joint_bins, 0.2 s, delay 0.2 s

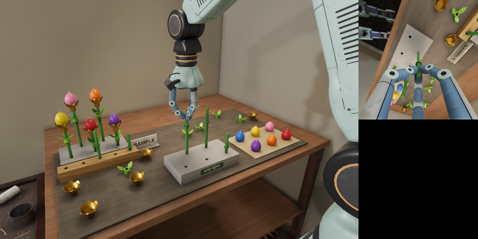R joints 14 6 106 3 59 8, 405 -97 185, 0 0 -100, 92 -38 0, 4, tips 0 -10 146, 9 5 146, -9 5 146. Torso joints 239. Base. Camera 31 407 452, 57 -71 -41, -79 -62 -2

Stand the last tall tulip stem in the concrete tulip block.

128 128 128 128 128 128 0 128 120 133 137 134 134 119 133 134 128 128 128 128
